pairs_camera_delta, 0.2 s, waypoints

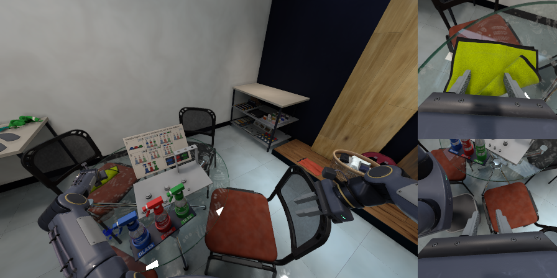R 304 228 466, -55 55 63, 34 -54 77, 35. L -708 268 895, -44 36 82, 73 -40 56, 69. Base. Camera 759, 0 -82 -57

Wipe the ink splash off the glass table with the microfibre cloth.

R: position x=+0 y=+0 z=+0 | L: position x=+1 y=+2 z=+1 rotation rx=-0.6 ry=-0.1 rz=+0.2 grip=-10 | base forward=+0 left=+0 turn_left=+0.0
